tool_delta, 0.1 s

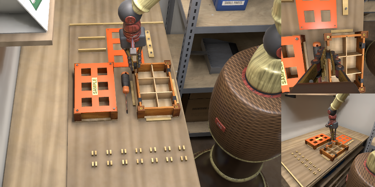R 37 1089 1102, 10 99 12, 99 -11 8, 12. Base. Camera 1208, 4 75 66, 100 -5 0

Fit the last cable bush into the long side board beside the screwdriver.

R505501518499501500488 B500500500
